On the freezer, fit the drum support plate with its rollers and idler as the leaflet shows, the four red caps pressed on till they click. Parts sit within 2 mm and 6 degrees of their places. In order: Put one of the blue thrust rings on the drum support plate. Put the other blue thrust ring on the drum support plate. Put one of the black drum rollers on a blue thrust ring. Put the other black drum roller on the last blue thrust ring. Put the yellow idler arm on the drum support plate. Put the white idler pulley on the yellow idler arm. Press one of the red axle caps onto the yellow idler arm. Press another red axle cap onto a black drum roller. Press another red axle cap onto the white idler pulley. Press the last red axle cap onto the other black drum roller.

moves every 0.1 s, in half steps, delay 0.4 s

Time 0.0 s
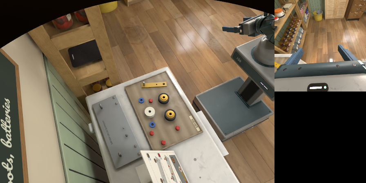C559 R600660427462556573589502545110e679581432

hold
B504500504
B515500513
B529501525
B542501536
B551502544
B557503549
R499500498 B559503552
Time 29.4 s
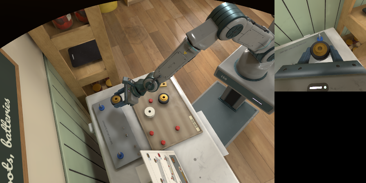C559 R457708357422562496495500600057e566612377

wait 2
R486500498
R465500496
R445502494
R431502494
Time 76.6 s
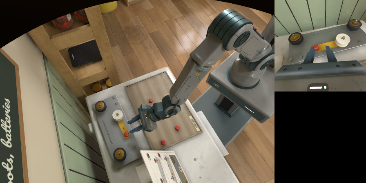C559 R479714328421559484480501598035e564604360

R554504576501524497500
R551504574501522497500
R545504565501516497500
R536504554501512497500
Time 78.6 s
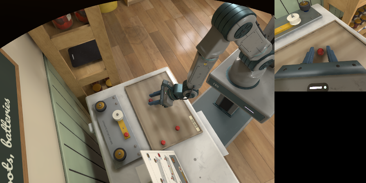C559 R500725365422562510513500599038e563602366

hold
hold
hold
hold
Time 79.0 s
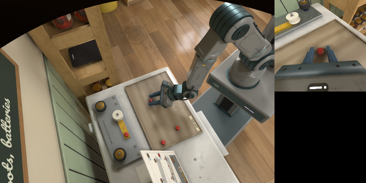C559 R500725365422562510513500599038e563603365

hold
R500486500
R496470500
R483458497
R464452494
R437456491500496500500
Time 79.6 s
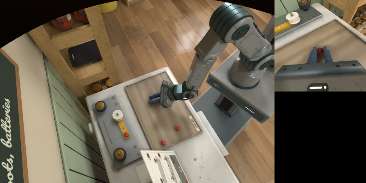C559 R500725365422562510513500599020e563603365

R415466488500494500500
R404476487500492500500
R402484483500492500500
R403486485500490500500
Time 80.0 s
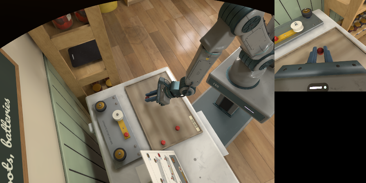C559 R492715363422562509512500599020e569597368

R403488485501490502500
R406490486501492502500
R415490486500494500500
R429492488500494500500
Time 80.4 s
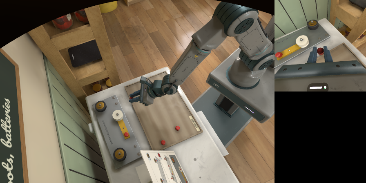C559 R471711360422562505506500600020e564601369

R441494492
R457494493
R473496493498498501500
R487498499
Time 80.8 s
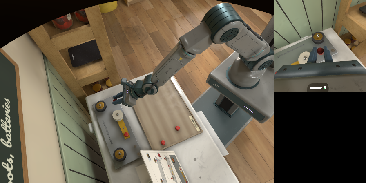C559 R452709357422562501501500600020e557608368

hold
hold
hold
hold
